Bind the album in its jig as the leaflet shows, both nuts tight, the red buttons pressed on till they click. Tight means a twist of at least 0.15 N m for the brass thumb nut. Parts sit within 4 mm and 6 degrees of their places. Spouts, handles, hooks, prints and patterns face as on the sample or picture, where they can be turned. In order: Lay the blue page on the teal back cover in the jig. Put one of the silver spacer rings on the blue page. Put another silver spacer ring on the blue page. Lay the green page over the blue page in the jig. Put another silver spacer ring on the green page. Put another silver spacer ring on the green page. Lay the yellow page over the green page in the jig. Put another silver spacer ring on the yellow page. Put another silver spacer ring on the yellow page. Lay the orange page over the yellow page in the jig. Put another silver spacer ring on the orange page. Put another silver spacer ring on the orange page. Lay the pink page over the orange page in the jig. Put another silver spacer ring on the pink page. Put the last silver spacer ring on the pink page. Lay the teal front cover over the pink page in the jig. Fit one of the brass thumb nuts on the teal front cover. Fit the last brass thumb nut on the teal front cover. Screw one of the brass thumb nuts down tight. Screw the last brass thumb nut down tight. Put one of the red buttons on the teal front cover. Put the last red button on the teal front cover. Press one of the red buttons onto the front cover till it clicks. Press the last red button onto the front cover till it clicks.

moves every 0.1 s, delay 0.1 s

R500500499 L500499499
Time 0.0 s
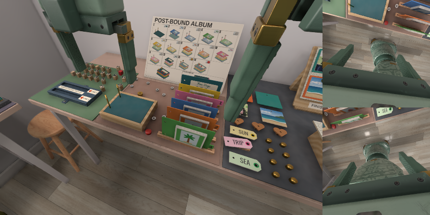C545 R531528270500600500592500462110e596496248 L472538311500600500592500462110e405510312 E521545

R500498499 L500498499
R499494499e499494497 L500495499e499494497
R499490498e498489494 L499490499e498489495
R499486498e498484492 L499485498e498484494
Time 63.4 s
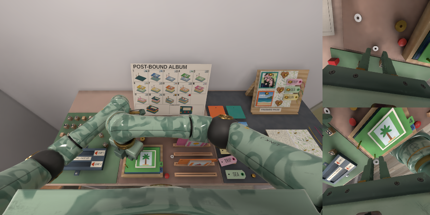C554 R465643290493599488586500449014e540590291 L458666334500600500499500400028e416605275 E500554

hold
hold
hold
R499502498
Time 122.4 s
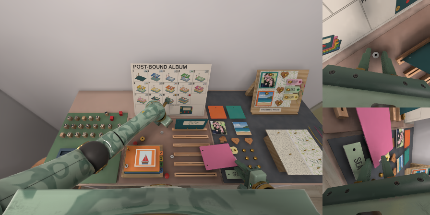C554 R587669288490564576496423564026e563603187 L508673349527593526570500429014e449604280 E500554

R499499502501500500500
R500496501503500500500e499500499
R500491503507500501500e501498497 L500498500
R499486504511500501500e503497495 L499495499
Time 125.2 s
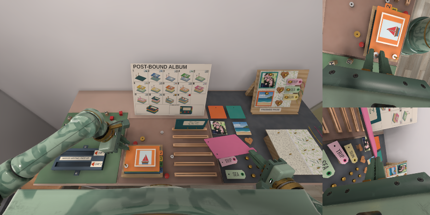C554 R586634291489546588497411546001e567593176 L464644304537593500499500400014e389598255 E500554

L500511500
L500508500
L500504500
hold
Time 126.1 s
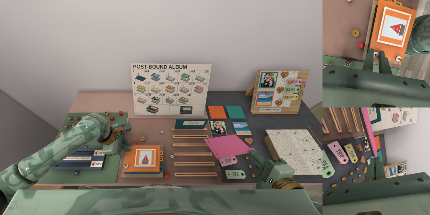C554 R586634291489545588497411545001e567593176 L464653304537593500499500400014e391601253 E500554

L500508499500500500511
L500503500
hold
hold
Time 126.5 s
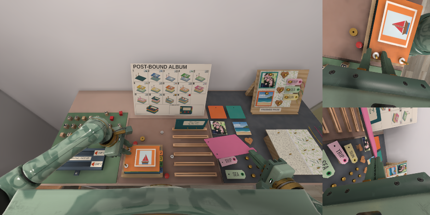C554 R586634291489545588497411545001e567593176 L464657304537593500499500400025e393602252 E500554

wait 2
R497500500498501501500 L500492500e500500500
R494501500495501502500 L500482500501501500500
R489502500490502504500 L500470500502504501500
R486503500486503506500 L500461500504508502540
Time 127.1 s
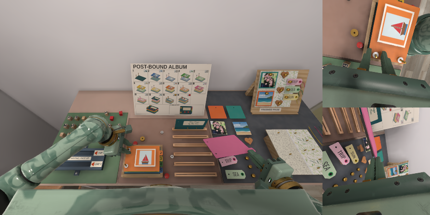C554 R585634291489548587499413549001e566593177 L464653304537593500499501400025e392601252 E500554

R484503500484504506500 L500456500506512502540
R483504499483505507500e488515515 L500456500507515502540
R483503499483505507500e492516518 L501457500508516503533
R483503499483504507500e499516519 L503459500509516503500
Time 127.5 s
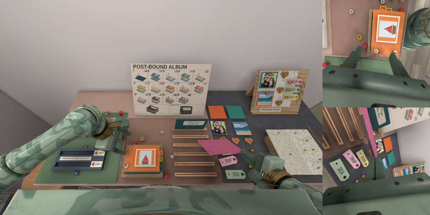C554 R578635291488566575510426567001e560599182 L464635304534594502482509402070e387595260 E500554

R483503498483504507500e503515521 L509467500509517502500
R483503498482504507500e506516523 L517477499508517503500
R482503498482504507500e508516526 L526490497508516503500
R482502498483504508500e508516528 L534500496508516503500
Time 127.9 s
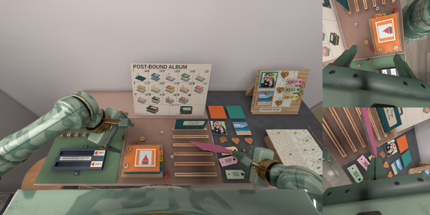C554 R571637291485581556522447582001e561605191 L468621303531595507458521412094e388591269 E500554

R482502498483504508500e508515529 L539507495508517502500
R481502498483504507500e508514531 L540511495509517502500
R481502497482504507500e509512531 L537516495509516503500
R481501497482504508500 L532518496509515503500
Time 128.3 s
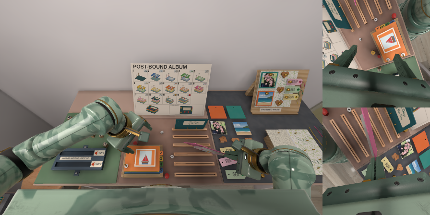C554 R563638290478591536532472590001e564612203 L483623301530595512437529428094e403598275 E500554

R481501498483503508500e521506530 L523517497507513502500
R480501499483503508500e539501528 L514514498505509501500
R480500498483504508500e553494530 L507508498503505500500
R481500496482504508500e549492531 L502503499
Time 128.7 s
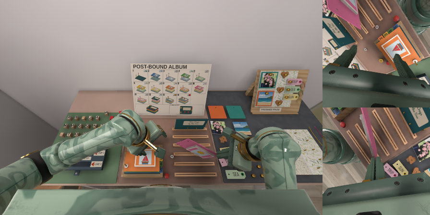C554 R555638290470594514539499592001e574614215 L494630299529594516423533445094e412604274 E500554

R481500496482504508500e534492530
R480500497482504508500e523493529
R480499497482504508500e516494528
R480498497482504508500e511496526
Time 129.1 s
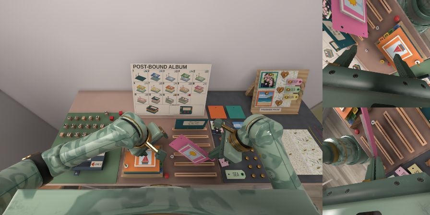C554 R547638289460591492544526586001e590611228 L495631299530594517422534447094e412604273 E500554

R481498497482504508500e507497523
R481498498482504508500
R480497498483504508500
R481497499483505507500
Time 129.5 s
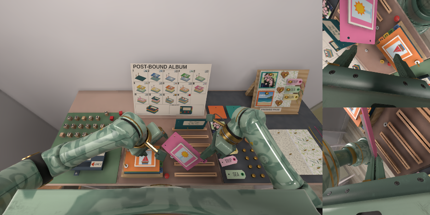C554 R537638288448579469544556571001e593610241 L495631299530594517423534447094e412604273 E500554

R481497499483505507500
R481497499483504507500e492502513
R481497499483504508500 L500500500
R481497500484504507500
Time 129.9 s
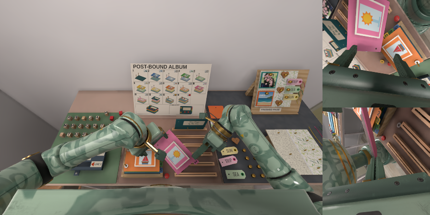C554 R529637288437563454540576550001e591610247 L495631299530594517423534447094e412604273 E500554

R482497500484504507500
R482497500483505507500
R483497500485504506500
R486497500488503505500e489503504
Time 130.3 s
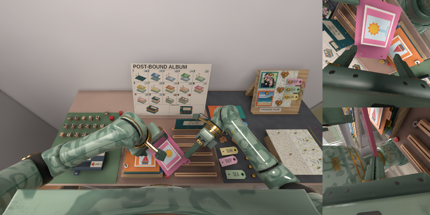C554 R522636288429545446534589530001e588610250 L495631299530594517423534447094e412604273 E500554

R491498500492502503500
R496499500496502502500
R499499500499501501500
hold
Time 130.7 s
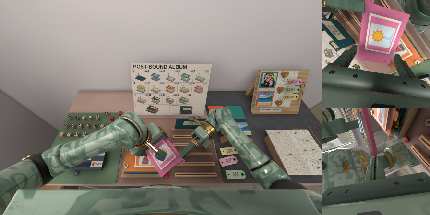C554 R518635289425534444530594516001e585611252 L495631299530594517423534447094e412604273 E500554

hold
hold
L501504499
L502509499
L503514500501500499500
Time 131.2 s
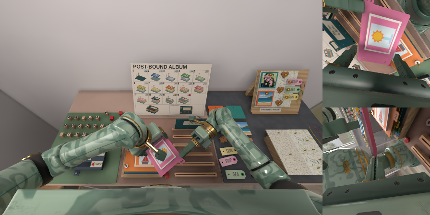C554 R518635289425534444530594517001e585611252 L495632299530594517423534447094e412605272 E500554

L503516500
L502513500500499499500
L502509501e502504493
hold
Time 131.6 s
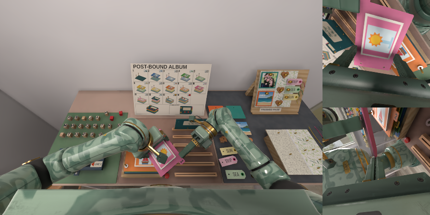C554 R518635289425534444530594517001e585611252 L496638299531594517423535446094e413607269 E500554

hold
hold
L500500499500500500466
hold
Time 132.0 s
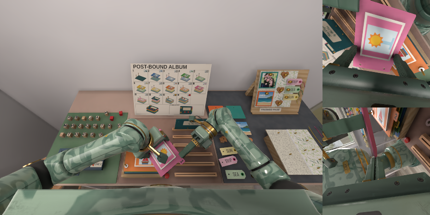C554 R518635289425534444530594517001e585611252 L496639300531594517423535446094e413607268 E500554

hold
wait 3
R500499499500500500525
hold
hold
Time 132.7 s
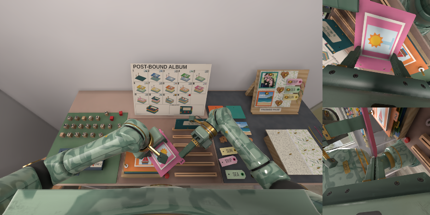C554 R518635289425534444530594517003e585611252 L496639300531594517423535446075e413607268 E500554

R500500500
R505498504
R513494510
R521490517
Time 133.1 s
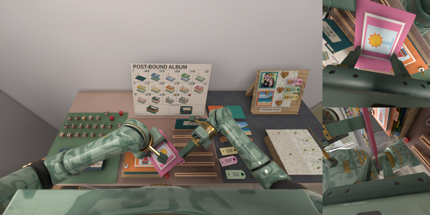C554 R518635289425534443530594517026e586611253 L496639300531594517423535446075e413607268 E500554

R527487522
R525488520 L499500500500498500500
R516493512 L496500499498495501500
R507497505 L491500497497490502500
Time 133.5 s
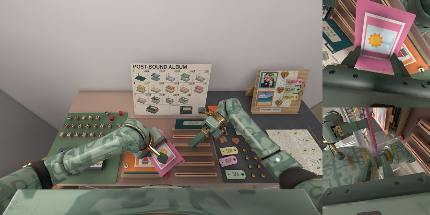C554 R529630297425534444530594517026e593605259 L496639300531594518424535445075e413607268 E500554

R502498501 L488500496496486503500
L486501496495484504500
L485501496494483504500
L485501496494482504500
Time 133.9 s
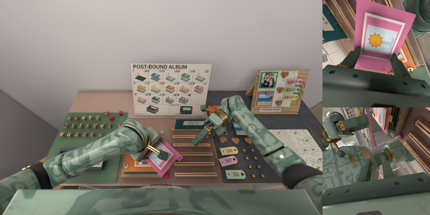C554 R531629298425534444530594517026e594604261 L492640298524596517435528430075e413608267 E500554

R500500500 L486501495494482504500
L486501495494483505500
L486501496494483504500
L486502496494482504500
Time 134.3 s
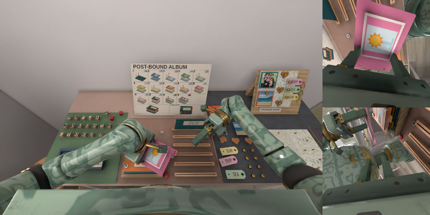C554 R531629299425534444530594517026e594604261 L485640296514598513455518413075e413608265 E500554

L488503496494482504500e501501499
L490505497494483504500e503501500
L493508497494483504500e504501501
L496509498495485504500
